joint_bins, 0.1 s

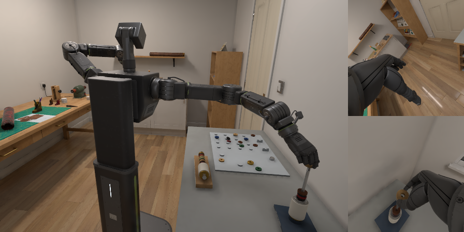R joints 84 64 96 82 -63 -50 2, -86 -814 265, 22 -38 -90, -86 -52 1, 18, tips 14 17 104, 12 57 105, 6 37 57, -8 35 51, -18 34 46. L joints -9 121 30 125 98 -62 52, 443 264 433, 0 0 -100, -100 0 0, 81, tips 13 10 103, 18 -89 104, 3 -89 105, -11 -90 102, -24 -88 86. Torso joints 781. Base. Camera -818 -605 626, 88 36 -31, 38 -92 2

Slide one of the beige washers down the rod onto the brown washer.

128 128 131 127 128 130 127 8 128 128 128 128 128 128 128 128 128 128 128 128 128 128 128 128 128 128 128 128 128 128 255 128 128 128 128 128 128 128 128 128 128 128 128 128 128 128 128 128 128 128
